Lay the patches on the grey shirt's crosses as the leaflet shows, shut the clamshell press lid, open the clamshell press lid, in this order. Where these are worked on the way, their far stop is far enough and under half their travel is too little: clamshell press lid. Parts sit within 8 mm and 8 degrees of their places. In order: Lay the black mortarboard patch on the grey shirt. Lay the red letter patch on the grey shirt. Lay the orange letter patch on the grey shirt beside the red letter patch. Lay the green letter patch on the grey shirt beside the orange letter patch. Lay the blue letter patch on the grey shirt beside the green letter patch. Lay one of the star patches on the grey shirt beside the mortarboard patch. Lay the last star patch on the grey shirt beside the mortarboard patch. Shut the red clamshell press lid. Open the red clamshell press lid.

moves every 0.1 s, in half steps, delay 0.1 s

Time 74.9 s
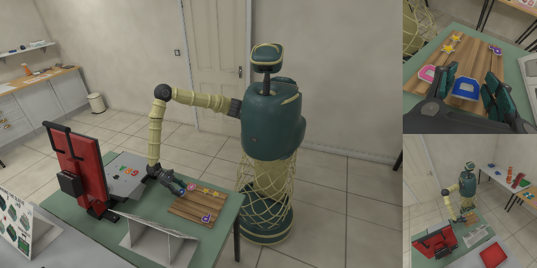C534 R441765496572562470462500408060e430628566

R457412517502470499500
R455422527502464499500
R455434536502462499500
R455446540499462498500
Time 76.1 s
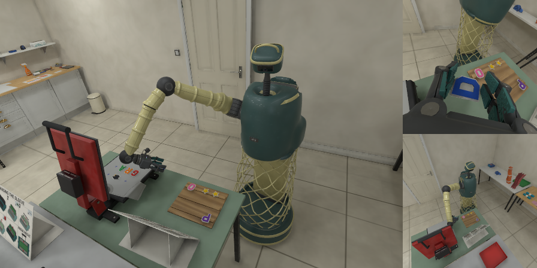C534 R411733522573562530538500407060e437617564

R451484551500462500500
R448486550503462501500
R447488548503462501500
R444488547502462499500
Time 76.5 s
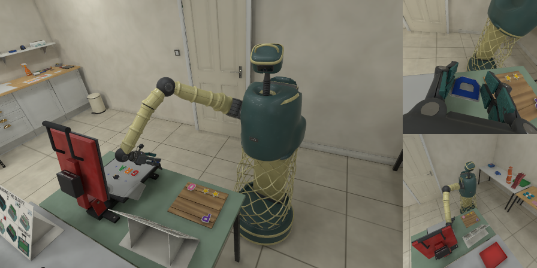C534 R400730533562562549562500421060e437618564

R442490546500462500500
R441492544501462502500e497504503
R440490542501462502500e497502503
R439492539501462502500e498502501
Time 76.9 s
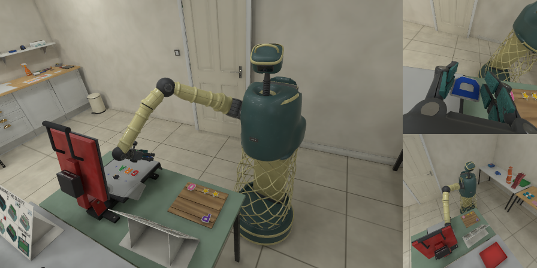C534 R387727543546562564581500442060e436618565

R437492535501462502500e496502502
R436494533503462501500
R435496532500462500500
R434496528500462500500
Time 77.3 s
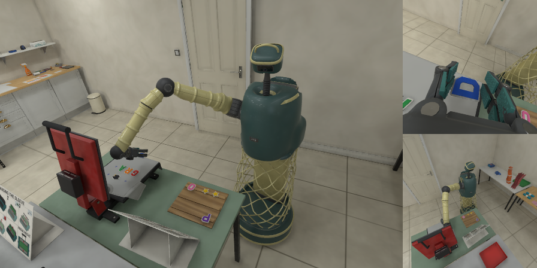C534 R372726551527562574594500466060e436619565

R435496525501462502500
R435498521501462502500e497500508
R436498518501462502500e496500511
R435500516501462502500e498498510
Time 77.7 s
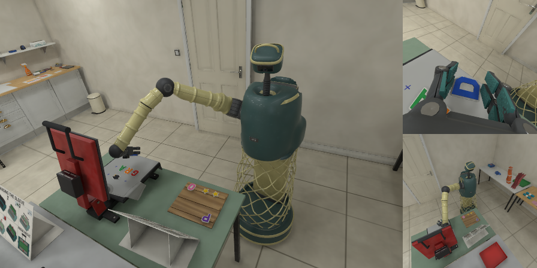C534 R358725556505562579600500493060e435619566

R436500514500462500500
R439502510500462500500
R440504508501460502500
R441504505501460502500
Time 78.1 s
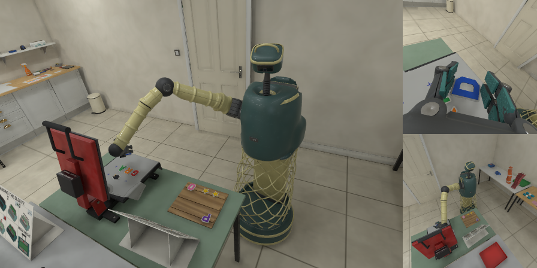C534 R343726559483562577598499521060e434619568

R444506501500462500500
R447510500498462501500e495500522
R451512498498462501500e495498524
R453516497500462500500e496500520
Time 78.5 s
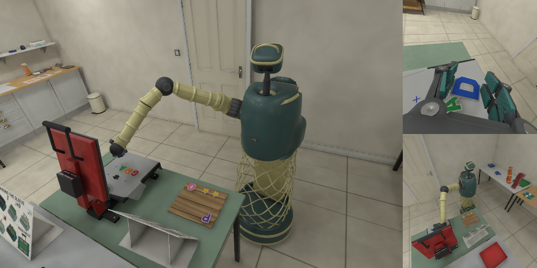C534 R331728559462562569588500548060e434619571

R456520496501462502500e495502518
R463528495501462502500
R468534497500462500500
R472546495500462500500
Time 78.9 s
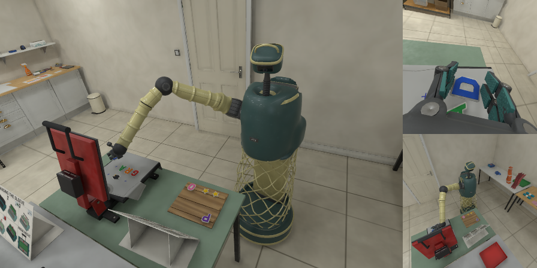C534 R322733558445561556571500570060e433620574

R477558493500462500500e488516512
R482564490500468500500e484524507
R489564490498476501500
R495548494498486501500
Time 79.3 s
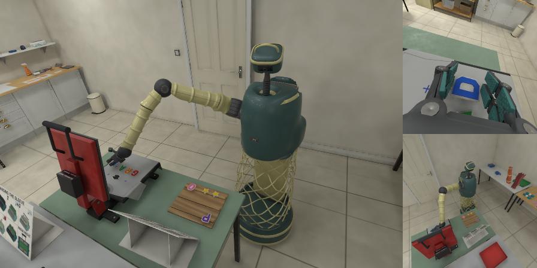C534 R317745557433561541552500585060e430623576

R501532497
R502514499
R502504499
hold
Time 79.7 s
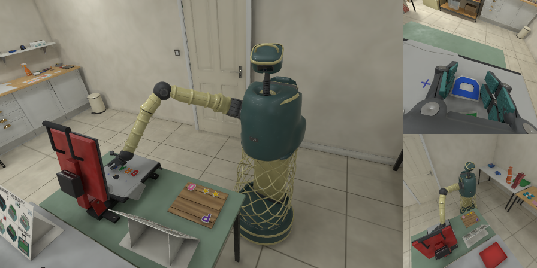C534 R316751556431561538548500587060e428627574

hold
R502500499500498500514
R502500499500500500510
hold
R502498499500500500500
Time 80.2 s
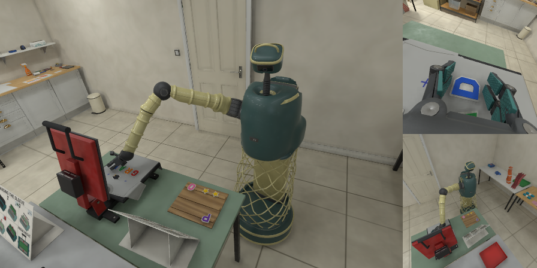C534 R316752556431562538548500588070e428627574

R506484499
R514462498e513472514
R536446492e523452516
R562442487e534436511
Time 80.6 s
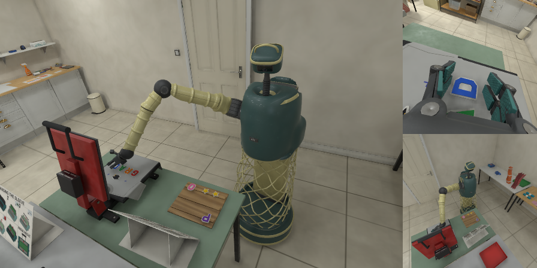C534 R319747556431562538548500588070e430624575

R581450481e540434502
R594464479500500500500e542438496
R597474476502498499500e542444492
R600482472e540452486
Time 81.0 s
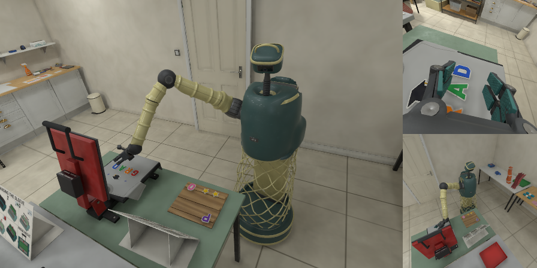C534 R337737551430561537547501588070e438610576

R600490468499496498491e538458483
R599496466499494498500e537462481
R599500466500494500500e534470478
R599504462500494500500e532474474
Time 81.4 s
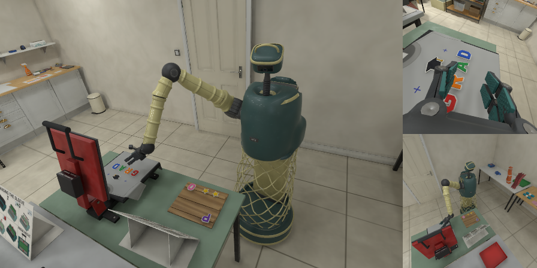C534 R359735545429562534543501590061e447600573

R598508460502494499500e531478471
R598510460502492499500e528482470
R598512460499492498500e527484468
R597514463499492498500e527488463
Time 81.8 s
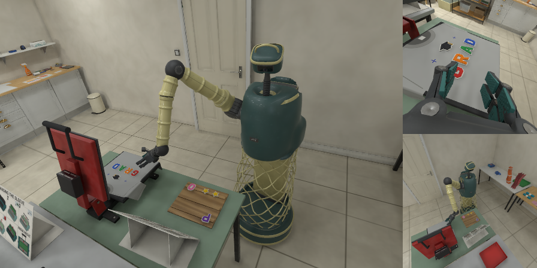C534 R381736536427561529537500593061e454595567

R597516463502494499500e526494460
R597518463500494500500e525498458
R597520463e523500454
R599522466499496498500e523504450
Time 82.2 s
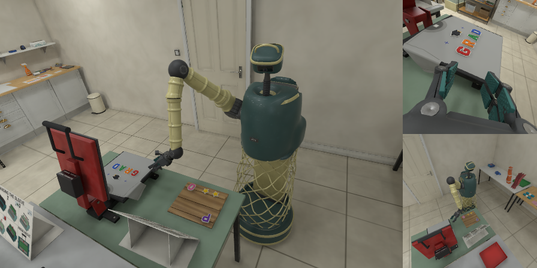C534 R402740528425561525533501594061e460593558

R597524467e524506447
R597526467502498499500e525512443
R597528467e526516440
R598528469e528518437
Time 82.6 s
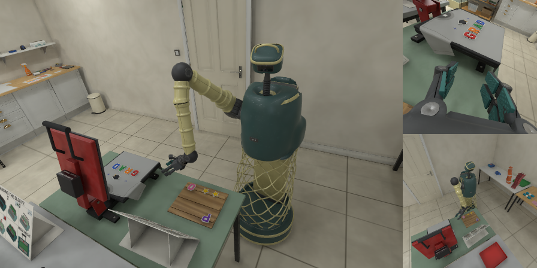C534 R424745521425561524531500595061e466594547

R597528471499500498500e530520436
R597530471e530524436
R597532471e531528433
R597534471e533532432
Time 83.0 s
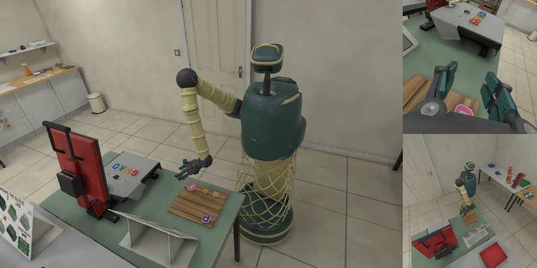C534 R445751515425562524530500595061e473598532

R596536470e537536431
R596536470e539540432
R590534470e538538439
R581534474e536538444
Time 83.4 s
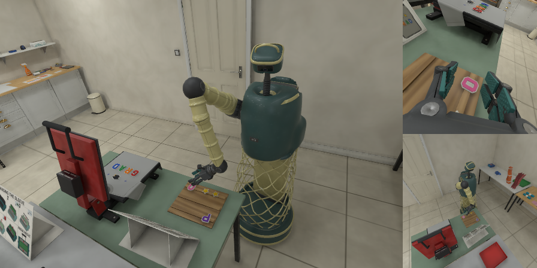C534 R466758508425562524530500595061e481606517

R565528479e529532456
R546520486e521524469
R527512492e511514482
R511506495e504506494
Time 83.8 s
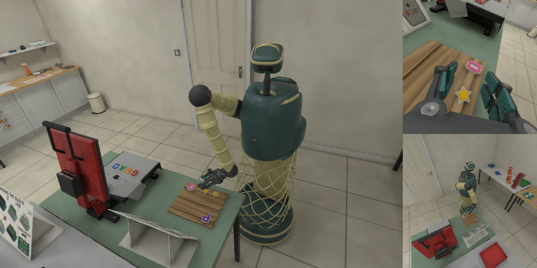C534 R479763505425562524531500595061e488613507

Re498502501
hold
hold
R501522502
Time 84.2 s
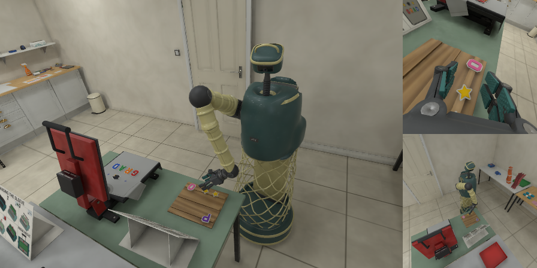C534 R479764504425562524531500595061e489614506

R501546502
R500550500e495548469
R500540500e492540477
R501534502e496534482
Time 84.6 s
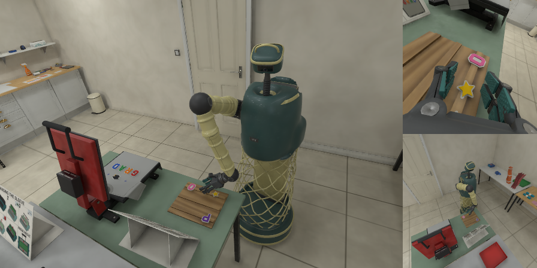C534 R479773504425562525531499595061e488621501

R501528502e498528486
R500514500
R500504500
hold
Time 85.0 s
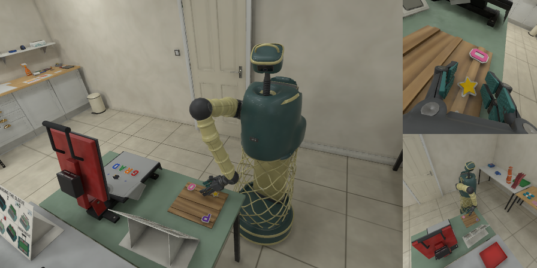C534 R479778504425562524531500595061e488627498

R500498500498500501478
hold
R500500500500500500500
hold
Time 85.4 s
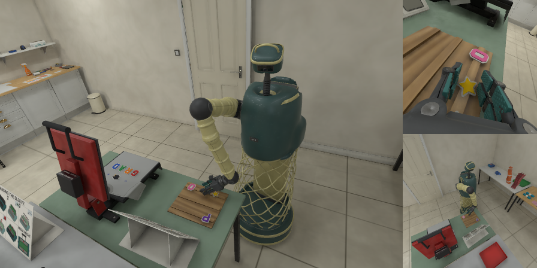C534 R479777504425562524531500595044e488627498

hold
hold
R490480502
R476458504
R453446508e475444551
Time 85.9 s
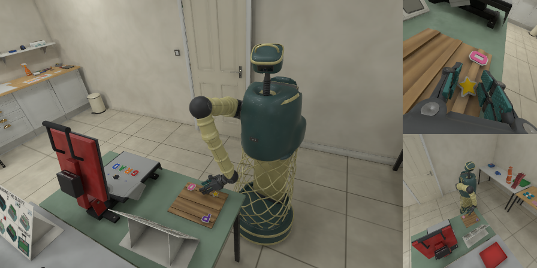C534 R478774505425562524531500595044e488625499

R431444512e464442562
R416448514e463446565
R411452516e463452565
R407456518501502502500e463458565
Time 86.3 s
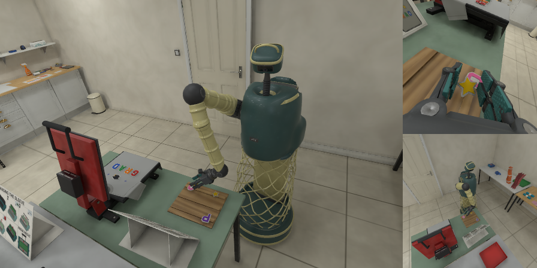C534 R462763507425562524531500595044e481612512

R406460516e464462562
R404462517e466466561
R404464517500502500500e468470561
R404466517e470476560
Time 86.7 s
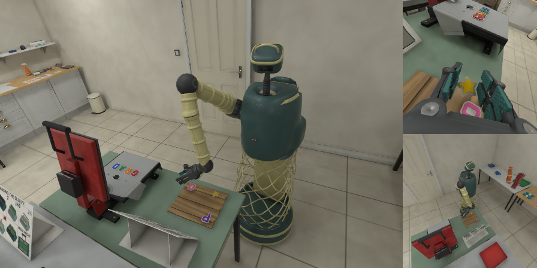C534 R441754511426562525532500595044e473603526

R403466518501502502500e471480557
R403470520501502502500e472484554
R403472520500502500500e473488552
R403472518498504501500e473492547
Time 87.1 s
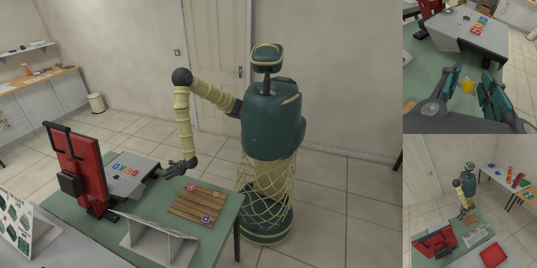C534 R419748515426562527534500594044e466599540

R403472518e474496545
R402476520501502502500e473500543
R402478520501504502500e472504539
R402480520e473506537
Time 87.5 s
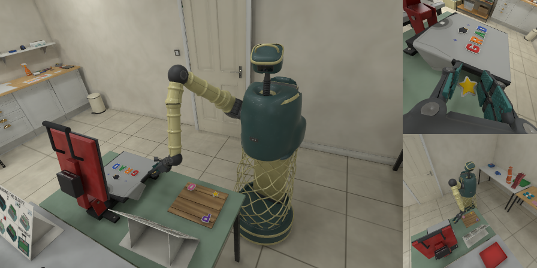C534 R397742519427562529536500593044e459598550

R402480520500504500500e474508534
R403482520500504500500e472512530
R402484520501504502500e471516528
R400486521501504502500e470522525
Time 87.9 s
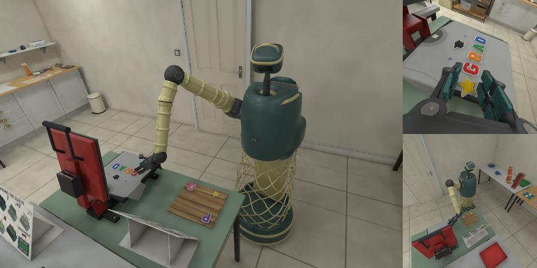C534 R374738524428562531540500592044e453600558

R402488520500504500500e469524523
R402492520498504501500e468528521
R401494519499504503500e466534517
R401498519e465540514
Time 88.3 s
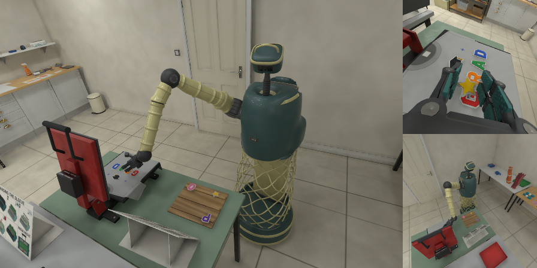C534 R351736528429562534543500590044e446605564

R401502519500502500500e464544512
R403506518500504500500e462550508
R402512516e459558507
R405524514499502503500e459566501
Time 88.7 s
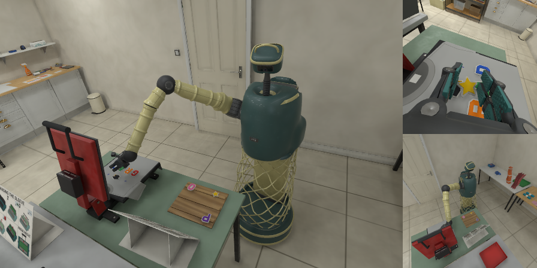C534 R329737533431563536546499589044e437616567

R414536513499502503500e462572498
R433544508
R453548504
R478538499
